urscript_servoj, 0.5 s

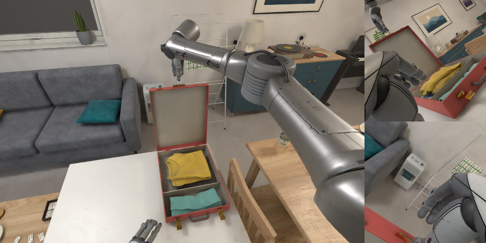R joints 86 32 -73 50 67 -61 43, 904 -173 474, 0 1 -100, 100 -3 0, 30, tips 15 28 134, 25 74 135, 6 74 135, -11 74 132. L joints -28 17 -42 111 -17 -4 13, 359 42 114, 49 -36 -79, -64 46 -61, 104, tips 9 10 133, 25 -113 135, 6 -113 136, -11 -113 131. Torso joints 920. Base. Head -13 40. Camera 138 -19 848, 74 -17 -64, -23 -97 0
servoj([1.5074, 0.5589, -1.2791, 0.8799, 1.1739, -1.0644, 0.7547]) # right
rq_move(182) # right
set_thumb([0.015, 0.028, 0.134]) # right
set_index([0.025, 0.074, 0.135]) # right
set_middle([0.006, 0.074, 0.135]) # right
set_ring([-0.011, 0.074, 0.132]) # right
servoj([-0.4862, 0.2987, -0.7249, 1.9389, -0.2912, -0.0759, 0.2201]) # left
rq_move(0) # left
set_thumb([0.009, 0.010, 0.133]) # left
set_index([0.025, -0.113, 0.135]) # left
set_middle([0.006, -0.113, 0.136]) # left
set_ring([-0.011, -0.113, 0.131]) # left
set_torso([0.920])
set_base([0.000, 0.000, 0.0000])
set_head([-0.2273, 0.6976])

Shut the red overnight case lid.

servoj([1.5046, 0.5481, -1.2842, 0.8649, 1.1623, -1.0549, 0.7587]) # right
rq_move(181) # right
set_ring([-0.011, 0.075, 0.132]) # right
servoj([-0.4988, 0.2868, -0.7163, 1.9305, -0.2970, -0.0615, 0.2103]) # left
set_middle([0.006, -0.112, 0.136]) # left
set_base([0.000, 0.000, 0.0003])
